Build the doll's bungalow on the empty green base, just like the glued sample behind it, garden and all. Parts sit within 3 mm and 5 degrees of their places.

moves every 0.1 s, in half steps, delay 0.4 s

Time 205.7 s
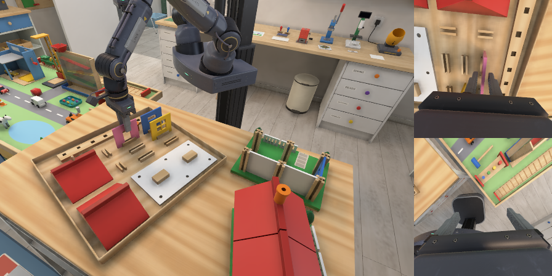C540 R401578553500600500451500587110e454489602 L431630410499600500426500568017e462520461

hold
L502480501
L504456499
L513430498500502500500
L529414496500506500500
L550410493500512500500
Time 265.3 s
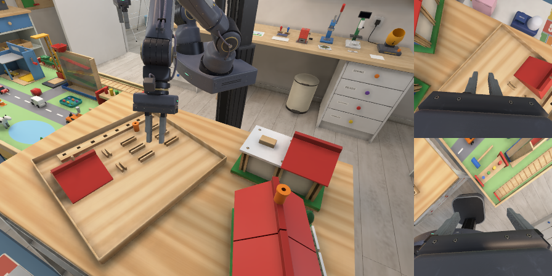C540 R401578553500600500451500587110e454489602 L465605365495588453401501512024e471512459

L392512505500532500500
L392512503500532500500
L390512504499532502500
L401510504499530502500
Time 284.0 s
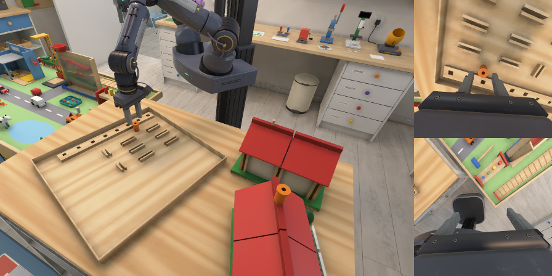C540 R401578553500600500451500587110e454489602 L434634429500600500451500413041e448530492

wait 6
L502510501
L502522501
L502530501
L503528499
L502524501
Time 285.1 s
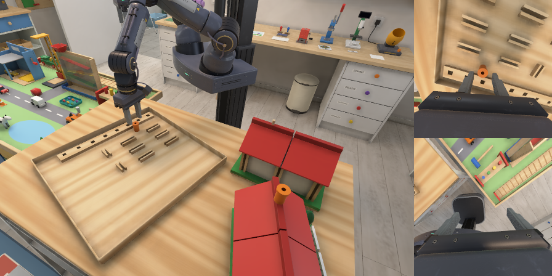C540 R401578553500600500451500587110e454489602 L434634429500600500451500413041e448530491

L502516501
hold
hold
hold
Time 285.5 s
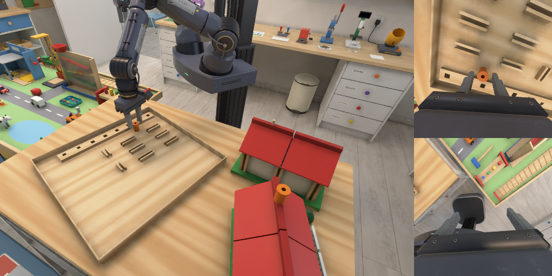C540 R401578553500600500451500587110e454489602 L434639429501600500451501413041e447533490

L502500501499500502460
L502500501499500502460
L502498501500500500460
hold
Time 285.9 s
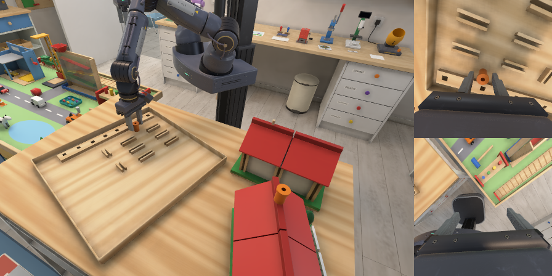C540 R401578553500600500451500587110e454489602 L434642429500600500451500413041e446534489

L503498499500500500465
L503500499
hold
hold
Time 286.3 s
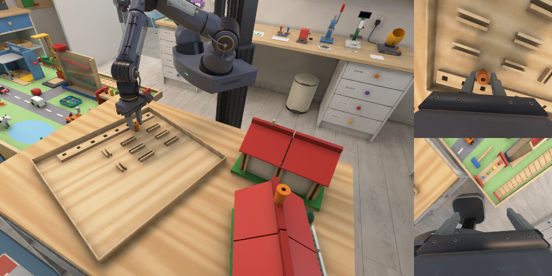C540 R401578553500600500451500587110e454489602 L434642429500600500451500413028e446534489

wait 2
L504482499e501496509
L511462498
L534450489
L557450478
L577452469
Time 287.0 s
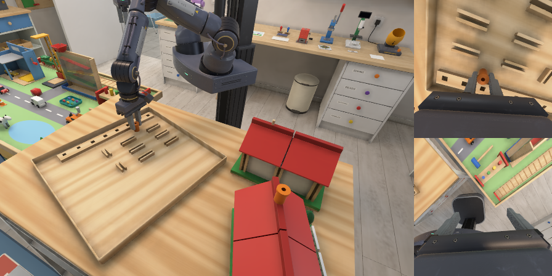C540 R401578553500600500451500587110e454489602 L434641429500600500451500413025e446534489

L590454465
L594456464e529462468
L594456464e529466468
L597456463e532466465
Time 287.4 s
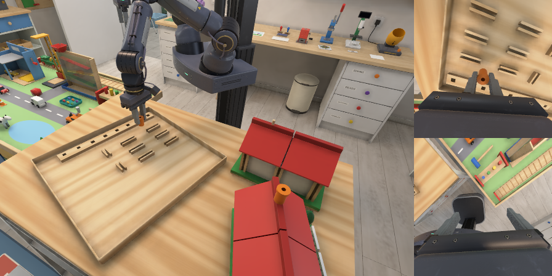C540 R401578553500600500451500587110e454488602 L443631426500600500451500413025e450527489

L597456463
L597454463
L594456464
L596456465
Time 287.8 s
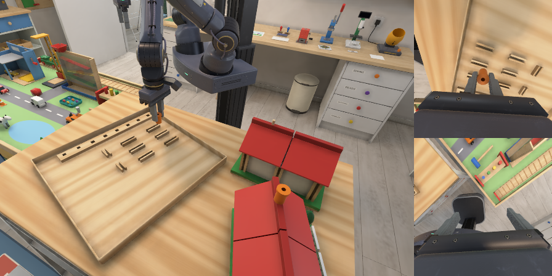C540 R401578553500600500451500587110e454488602 L462622418500600500451500413025e456518482

L594456464
L592456463e537482462
L594456464500502500500e537486462
L593456466e542484462
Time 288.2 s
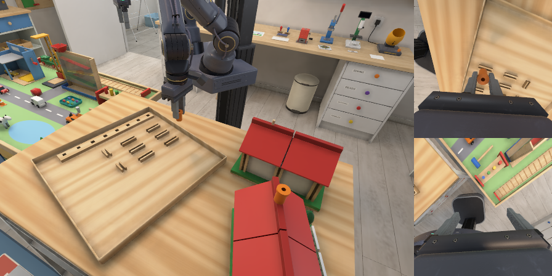C540 R401578553500600500451500587110e454489602 L483612410500600500451500413025e465510473

L594456464e546484461
L594456464
L594458464
L596456465
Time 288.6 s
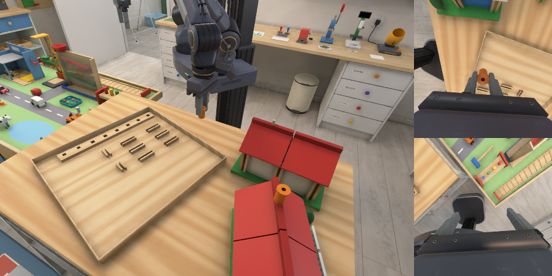C540 R401578553500600500451500587110e454489602 L503603403499600500450500413025e475505465

L593456466
L593456466
L590458465
L589460467
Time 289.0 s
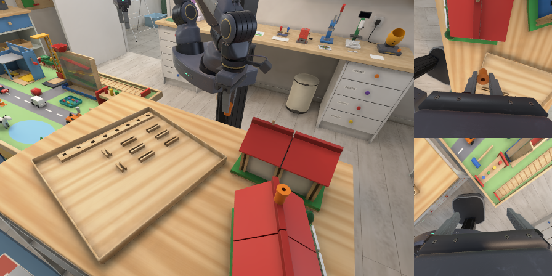C540 R401578553500600500451500587110e454488602 L523594395499600500450500413025e486502456

L579468471e540514461
L559494479
L537522486
L519530494
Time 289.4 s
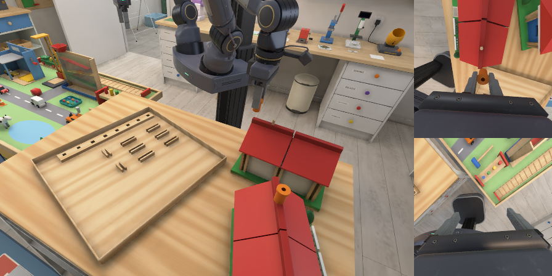C540 R401578553500600500451500587110e454488602 L543585387500600501450500413025e498502448

L506524500
L501514504
L501504504
hold
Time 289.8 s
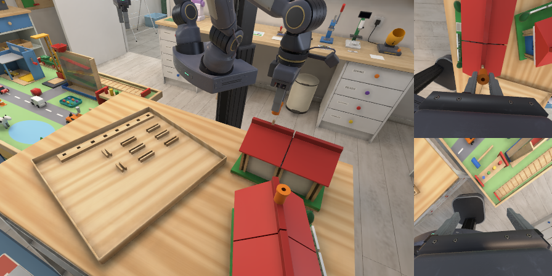C540 R401578553500600500451500587110e454488602 L554585383500600501450500413025e505505440

hold
hold
hold
L501498504
hold
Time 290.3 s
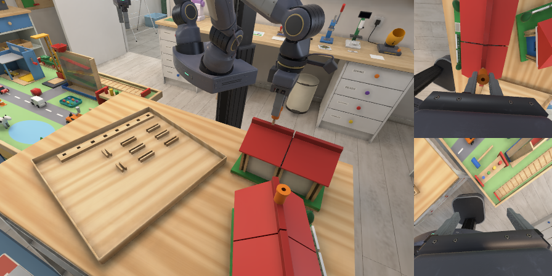C540 R401578553500600500451500587110e454488602 L554588383500600500450500413025e505506439

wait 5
L501500503498502499500
L499504502499502497500
L499506502
L501508503
L503508503
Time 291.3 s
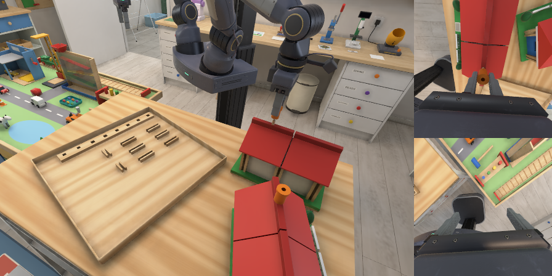C540 R401578553500600500451500587110e454488602 L554588383500600500450500413025e505506439

L502508501
L502506501
L499506502
hold
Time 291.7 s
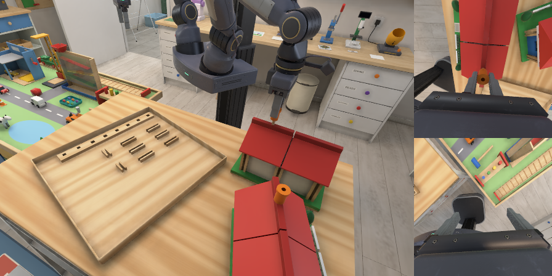C540 R401578553500600500451500587110e454488602 L554590383501600500449500414025e504507439

L501500503
hold
hold
L501504503
